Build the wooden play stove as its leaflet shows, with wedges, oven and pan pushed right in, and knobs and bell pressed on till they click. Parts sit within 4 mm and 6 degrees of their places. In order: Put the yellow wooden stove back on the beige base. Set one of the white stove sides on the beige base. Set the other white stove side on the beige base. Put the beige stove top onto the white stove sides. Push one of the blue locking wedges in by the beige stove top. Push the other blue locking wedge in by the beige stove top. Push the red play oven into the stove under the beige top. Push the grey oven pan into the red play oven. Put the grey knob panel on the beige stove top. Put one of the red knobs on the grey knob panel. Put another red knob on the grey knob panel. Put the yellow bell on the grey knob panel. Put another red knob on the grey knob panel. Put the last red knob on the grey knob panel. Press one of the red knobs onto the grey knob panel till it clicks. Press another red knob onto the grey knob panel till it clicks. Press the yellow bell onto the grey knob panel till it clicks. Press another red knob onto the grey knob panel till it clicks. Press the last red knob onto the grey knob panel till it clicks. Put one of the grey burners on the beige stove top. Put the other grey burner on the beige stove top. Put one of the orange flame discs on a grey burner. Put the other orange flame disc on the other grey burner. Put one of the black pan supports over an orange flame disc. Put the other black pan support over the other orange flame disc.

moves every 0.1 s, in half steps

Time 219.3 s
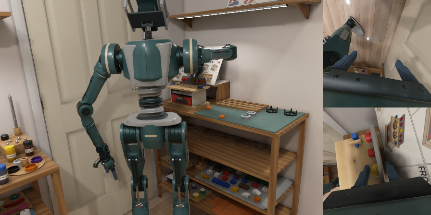C516 R557591730467587536573499569044e606534641 L410722622515598512437500577110e392596595

R461500540
R472500531
R485500517
hold
hold
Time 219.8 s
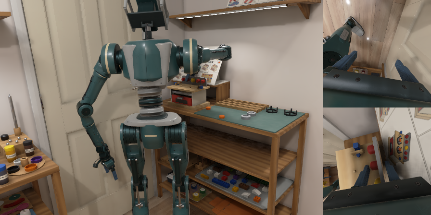C516 R552591735468587536573498569044e599534647 L410722622515598512437500577110e392596595

R500500500500502500460
R499500503500502500460
R499500503500500500460
hold
hold
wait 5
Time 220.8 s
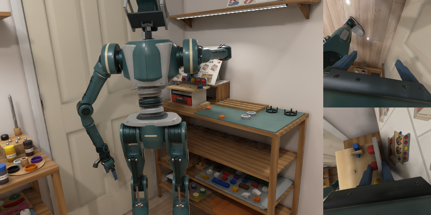C516 R552591736468587536573498569027e599534647 L410722622515598512437500577110e392596595

R499500498500500500517
hold
hold
hold
R499500503
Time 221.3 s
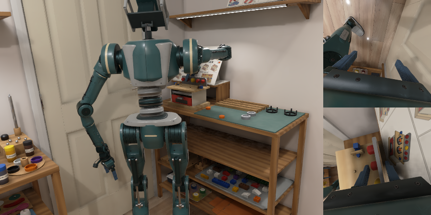C516 R552591735468587536573498569044e599534647 L410722622515598512437500577110e392596595

R485500517
R469500530
R464500537
R465500536
R479500522
